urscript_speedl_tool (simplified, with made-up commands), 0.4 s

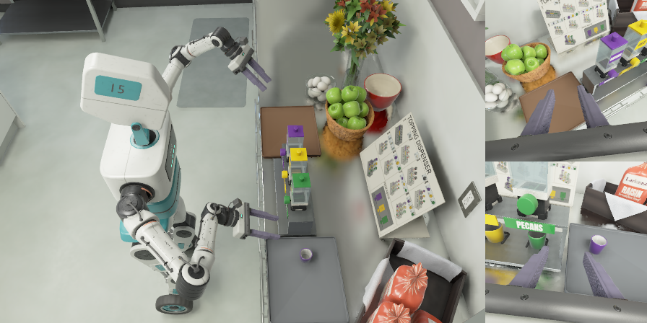R 74 1289 676, 89 46 0, 1 -1 -100, 68. L 52 1043 1203, 67 69 -27, -37 0 -93, 45. Base. Camera 2283, -3 79 61, 100 4 0

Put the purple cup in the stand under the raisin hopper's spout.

right: speedl(in_tool([0.058, 0.178, 0.089, 0.00, 0.00, 0.00]), a=5)
right: rq_move(120)
left: speedl(in_tool([0.000, 0.000, 0.000, 0.00, 0.00, 0.00]), a=5)
left: rq_move(166)
set_base([0.000, 0.000, 0.000])
